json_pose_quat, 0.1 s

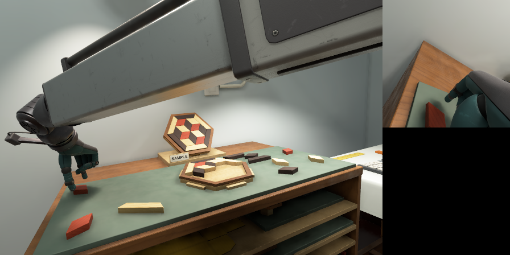R 857 290 878, 5 -3 -100, 84 -54 5, 31, tips 15 13 122, 15 82 123, 6 36 87, -8 32 79, -18 33 70. Base. Camera 223 323 1077, 82 -56 -13, -57 -82 -6
{"arm": {"position": [0.857, 0.290, 0.878], "rotation": [0.023, 0.877, 0.480, 0.014], "gripper": 0.031, "thumb": [0.015, 0.013, 0.122], "index": [0.015, 0.082, 0.123], "middle": [0.006, 0.036, 0.087], "ring": [-0.008, 0.032, 0.079], "little": [-0.018, 0.033, 0.070]}, "base": [0.000, 0.000, 0.000]}

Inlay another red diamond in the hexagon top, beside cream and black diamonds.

{"arm": {"position": [0.856, 0.290, 0.870], "gripper": 0.029, "thumb": [0.015, 0.016, 0.122], "index": [0.014, 0.079, 0.123], "ring": [-0.008, 0.031, 0.078]}}
